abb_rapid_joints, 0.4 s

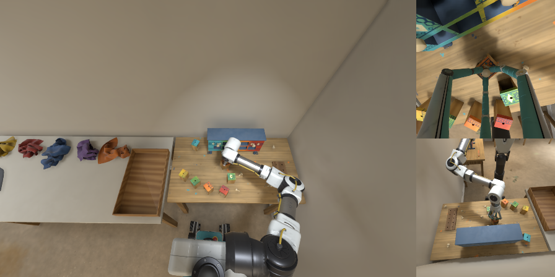R joints 56 32 -78 99 56 -81 -157, 584 -89 914, 11 6 -99, -74 -66 -12, 16, tips 0 -13 198, 13 8 199, -13 7 199. Torso joints 528. Base. Camera 46 -2 2040, 54 4 -84, 8 -100 0
MoveAbsJ [56.2,32.3,-78.2,98.6,56.5,-81.4,-157.2], vmax, fine, tool0;
g_MoveTo 16.4;
Set_thumb [0.0,-13.2,197.9];
Set_index [13.4,8.3,198.9];
Set_middle [-13.0,7.3,199.0];
Set_torso [528.2];
Set_base [0.0,0.0,0.0];

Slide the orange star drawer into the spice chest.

MoveAbsJ [54.9,38.3,-77.9,110.7,47.4,-81.9,-148.2], vmax, fine, tool0;
g_MoveTo 1.7;
Set_thumb [0.0,4.8,191.5];
Set_index [-10.6,-6.8,187.9];
Set_middle [11.4,-7.3,187.5];
Set_base [-0.1,0.0,0.0];
